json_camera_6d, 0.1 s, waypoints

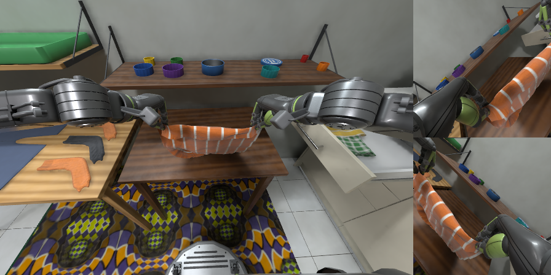R 158 -41 433, -10 48 87, -34 -84 43, 0, tips 16 40 125, 23 52 126, 4 52 126, -13 47 122, -28 49 109. L -137 -47 441, 10 48 87, -29 85 -44, 0, tips 16 -32 124, 21 -45 124, 8 -47 125, -13 -47 122, -28 -49 109. Base. Head -2 45. Camera 1334, 0 -71 -71
{"right": {"position": [0.158, -0.041, 0.433], "rotation": [-0.936, 0.251, -0.247, -0.337, -0.840, 0.425], "gripper": 0.000, "thumb": [0.016, 0.040, 0.125], "index": [0.023, 0.052, 0.126], "middle": [0.004, 0.052, 0.126], "ring": [-0.013, 0.047, 0.122], "little": [-0.028, 0.049, 0.109]}, "left": {"position": [-0.137, -0.047, 0.441], "rotation": [0.952, 0.208, -0.225, -0.289, 0.852, -0.436], "gripper": 0.000, "thumb": [0.016, -0.032, 0.124], "index": [0.021, -0.045, 0.124], "middle": [0.008, -0.047, 0.125], "ring": [-0.013, -0.047, 0.122], "little": [-0.028, -0.049, 0.109]}, "base": [0.000, 0.000, 0.000], "head": [-0.034, 0.786]}

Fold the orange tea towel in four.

{"right": {"position": [0.156, -0.063, 0.407], "rotation": [-0.933, 0.251, -0.258, -0.339, -0.852, 0.398], "gripper": 0.000, "thumb": [0.019, 0.074, 0.107], "index": [0.019, 0.033, 0.117], "middle": [0.004, 0.043, 0.121], "ring": [-0.013, 0.047, 0.122], "little": [-0.028, 0.050, 0.109]}, "left": {"position": [-0.139, -0.064, 0.410], "rotation": [0.945, 0.222, -0.239, -0.311, 0.836, -0.452], "gripper": 0.000, "thumb": [0.019, -0.063, 0.111], "index": [0.018, -0.029, 0.116], "middle": [0.005, -0.039, 0.120], "ring": [-0.013, -0.047, 0.122], "little": [-0.028, -0.049, 0.109]}, "base": [0.001, 0.000, 0.000], "head": [-0.034, 0.782]}
